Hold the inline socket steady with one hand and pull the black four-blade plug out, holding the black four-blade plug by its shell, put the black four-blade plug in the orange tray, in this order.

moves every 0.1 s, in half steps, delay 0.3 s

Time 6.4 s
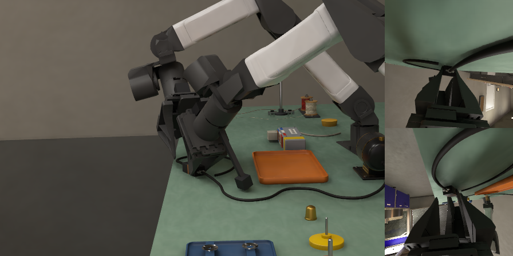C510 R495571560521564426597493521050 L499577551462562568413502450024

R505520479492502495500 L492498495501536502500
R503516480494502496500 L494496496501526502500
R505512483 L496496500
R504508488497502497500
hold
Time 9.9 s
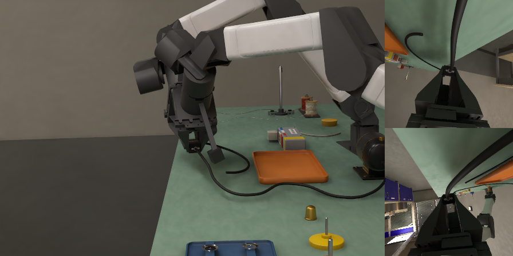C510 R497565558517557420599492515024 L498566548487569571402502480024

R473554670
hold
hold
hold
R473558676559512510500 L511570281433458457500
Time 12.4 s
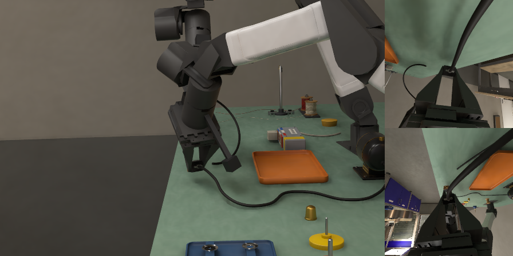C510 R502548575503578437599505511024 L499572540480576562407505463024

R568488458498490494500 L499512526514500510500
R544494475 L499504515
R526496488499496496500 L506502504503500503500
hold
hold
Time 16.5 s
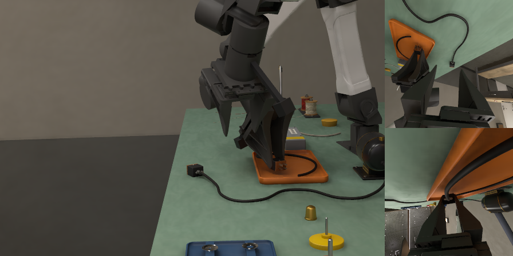C510 R540574545539563433589493545024 L519551515483586549407503463052

R501514497
R501510497
hold
hold
R503510501500500500522
hold
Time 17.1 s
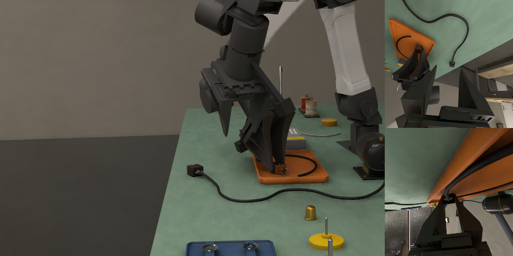C510 R540576545539563433589493545024 L519551515483586549407503463052

hold
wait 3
R500496506504500500500
R499470513512500504500
R499436526519500510500
R498402541525500516500
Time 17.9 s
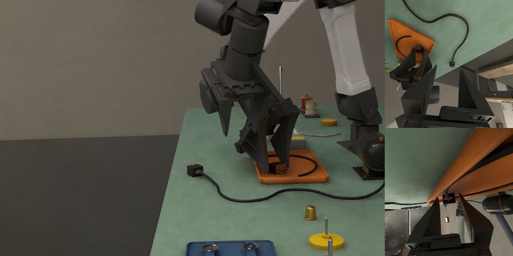C510 R540576545539563432589493545046 L519551515483586549407503463052

R503388554528498519500
R510386567532498518500
R513402570530502519500
R514422567527504520500
R512446551519506516500
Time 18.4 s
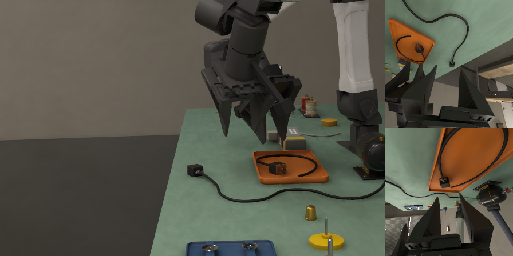C510 R540560552533575443589495544046 L519551515483586549407503463052

R507470531512504510500
R503486514
hold
hold
hold
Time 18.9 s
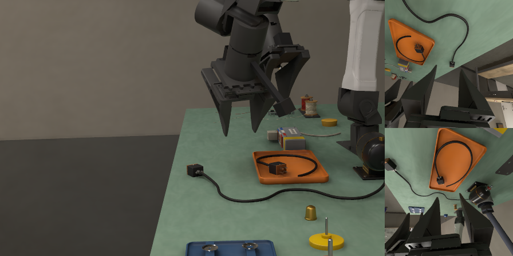C510 R542548563523586455591498542046 L519551515483586549407503463052

hold
hold
hold
hold
hold
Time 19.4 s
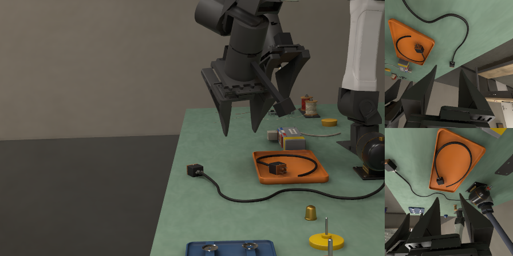C510 R542548563523586455591498542046 L519551515483586549407503463052

hold
hold
hold
hold
hold
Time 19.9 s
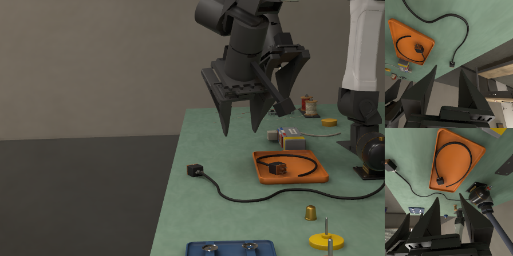C510 R542548563523586455591498542046 L519551515483586549407503463052

done
